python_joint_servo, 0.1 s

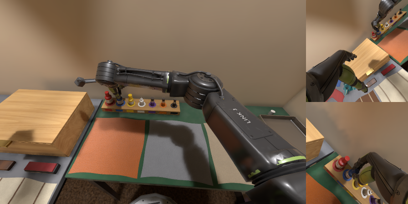R joints 87 -2 -86 72 46 -82 72, 576 98 92, 8 -5 -100, 100 5 7, 8, tips 15 34 124, 24 56 125, 7 58 125, -10 43 56, -22 42 51. L joints 110 93 -61 105 106 -101 -2, 319 451 312, -1 0 -100, -94 34 1, 96, tips 15 12 123, 21 -106 124, 4 -106 125, -13 -107 122, -28 -104 102. Torso joints 323. Base. Head -8 45. Camera 102 -8 494, 70 -10 -71, -14 -99 0
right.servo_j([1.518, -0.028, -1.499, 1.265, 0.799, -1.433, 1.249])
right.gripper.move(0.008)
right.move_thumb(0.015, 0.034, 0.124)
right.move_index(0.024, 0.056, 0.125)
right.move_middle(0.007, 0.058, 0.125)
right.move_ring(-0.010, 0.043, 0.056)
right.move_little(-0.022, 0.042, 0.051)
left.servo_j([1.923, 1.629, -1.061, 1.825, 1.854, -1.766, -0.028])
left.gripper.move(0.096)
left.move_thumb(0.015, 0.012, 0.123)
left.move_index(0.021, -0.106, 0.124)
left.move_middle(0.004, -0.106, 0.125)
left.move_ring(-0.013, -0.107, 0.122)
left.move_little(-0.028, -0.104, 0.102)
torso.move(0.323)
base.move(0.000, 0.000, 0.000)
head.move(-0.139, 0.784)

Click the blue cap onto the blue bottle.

right.servo_j([1.524, -0.024, -1.493, 1.272, 0.802, -1.441, 1.246])
right.gripper.move(0.000)
right.move_thumb(0.018, 0.057, 0.115)
right.move_index(0.021, 0.044, 0.121)
right.move_middle(0.006, 0.045, 0.118)
right.move_ring(-0.010, 0.042, 0.056)
right.move_little(-0.021, 0.042, 0.051)
left.servo_j([1.924, 1.628, -1.061, 1.826, 1.854, -1.766, -0.027])
head.move(-0.139, 0.783)
